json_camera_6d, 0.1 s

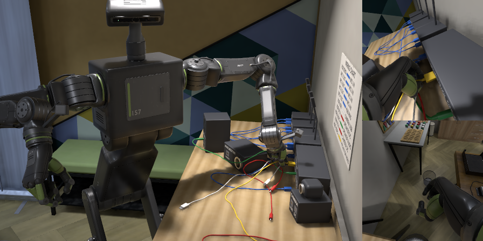R -267 181 965, 55 78 30, -33 53 -78, 8, tips 18 31 106, 18 64 108, 6 44 74, -10 40 66, -21 39 60. L 426 188 1705, 32 90 30, -17 36 -92, 0, tips 11 -50 102, 21 -41 103, 6 -45 63, -10 -43 56, -22 -42 51. Base. Camera 794, 0 -94 -35
{"right": {"position": [-0.267, 0.181, 0.965], "rotation": [0.767, -0.331, -0.549, -0.332, 0.528, -0.782], "gripper": 0.008, "thumb": [0.018, 0.031, 0.106], "index": [0.018, 0.064, 0.108], "middle": [0.006, 0.044, 0.074], "ring": [-0.010, 0.040, 0.066], "little": [-0.021, 0.039, 0.060]}, "left": {"position": [0.426, 0.188, 1.705], "rotation": [0.934, -0.241, -0.264, -0.166, 0.363, -0.917], "gripper": 0.000, "thumb": [0.011, -0.050, 0.102], "index": [0.021, -0.041, 0.103], "middle": [0.006, -0.045, 0.063], "ring": [-0.010, -0.043, 0.056], "little": [-0.022, -0.042, 0.051]}, "base": [0.000, 0.000, 0.000]}

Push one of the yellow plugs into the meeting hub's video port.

{"right": {"position": [-0.268, 0.181, 0.965], "rotation": [0.767, -0.331, -0.550, -0.332, 0.529, -0.781], "gripper": 0.008, "thumb": [0.018, 0.031, 0.106], "index": [0.018, 0.063, 0.108], "middle": [0.006, 0.044, 0.074], "ring": [-0.010, 0.040, 0.066], "little": [-0.021, 0.039, 0.059]}, "left": {"position": [0.437, 0.186, 1.698], "rotation": [0.932, -0.267, -0.246, -0.140, 0.359, -0.923], "gripper": 0.000, "thumb": [0.023, -0.071, 0.082], "index": [0.026, -0.023, 0.082], "middle": [0.006, -0.044, 0.063], "ring": [-0.011, -0.042, 0.056], "little": [-0.021, -0.042, 0.051]}, "base": [0.000, 0.000, 0.000]}
